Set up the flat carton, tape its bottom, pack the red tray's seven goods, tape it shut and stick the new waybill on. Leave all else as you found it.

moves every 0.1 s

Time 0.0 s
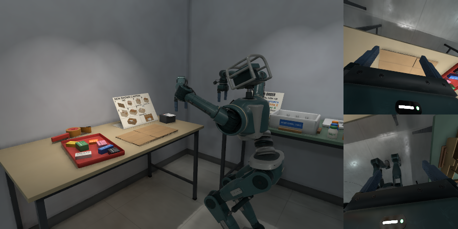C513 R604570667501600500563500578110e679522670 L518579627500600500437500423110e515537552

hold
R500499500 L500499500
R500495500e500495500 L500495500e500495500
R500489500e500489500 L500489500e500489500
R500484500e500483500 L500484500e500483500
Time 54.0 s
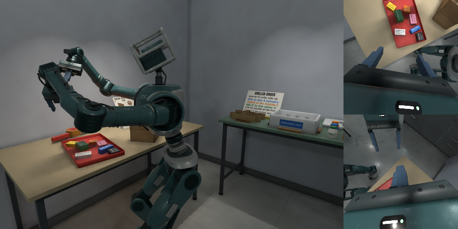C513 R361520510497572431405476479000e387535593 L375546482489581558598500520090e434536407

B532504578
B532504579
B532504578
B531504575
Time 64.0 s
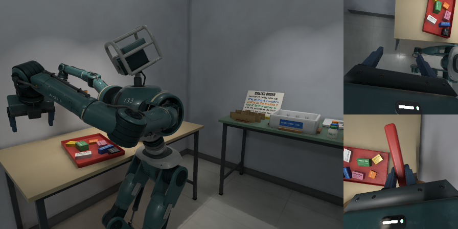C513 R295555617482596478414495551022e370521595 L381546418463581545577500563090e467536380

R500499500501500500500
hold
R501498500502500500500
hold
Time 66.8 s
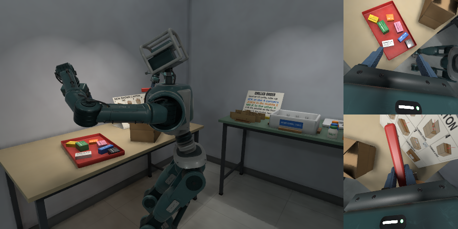C513 R456555719472596497471495596022e495521653 L384547515504581559600499494090e423536427

B486487456
B482485446
B480483438
B478481431
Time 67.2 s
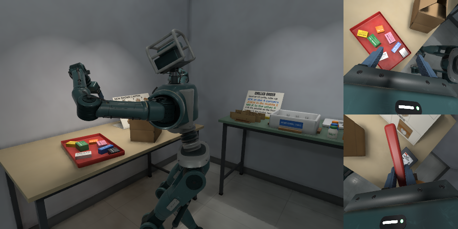C513 R497555731472596501487495599022e522521658 L393546542513581557598500478090e417536447

B476479425
B475479422
B475479421
B475479422
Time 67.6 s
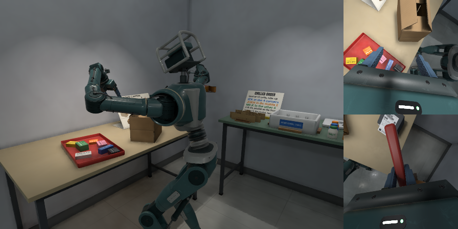C513 R557555736473596508510495599022e563521659 L411546575526581552590500456090e413536477

B476480425
B478481430
B480483437
B483485445
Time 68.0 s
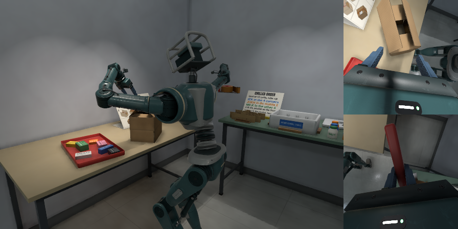C513 R608556728475596513530495595022e600521651 L433546600536581546579500439090e415536505

B486488455
B490490466
B494493479
R499498500500500498500 B498497491
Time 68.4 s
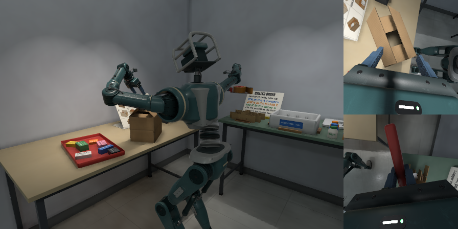C513 R630556722476596515539495592022e618521644 L444546610540581543573500432090e418536518

hold
hold
hold
hold
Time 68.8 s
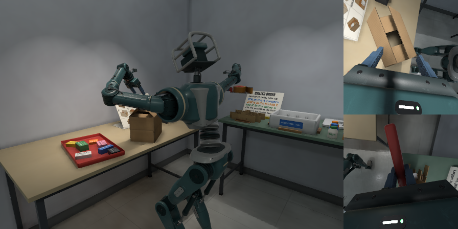C513 R629555722477596515538494592022e618521644 L444546610540581543574500432090e418536519

hold
hold
hold
R500495500e499496500 L500496500e500496500
R500488500e499489500 L500490500e500490500
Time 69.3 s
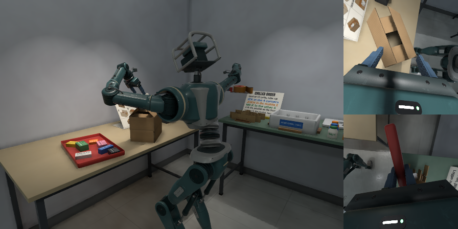C513 R629554722477596516538495592022e618521644 L444545610540581543573500432090e418536519

R500481499e500482500 L500482499e500483500
R501475499e498477501 L500477499e500478501
R500471499e496475502 L500473500e501476501
R500475500e497478501 L499477500e500479501
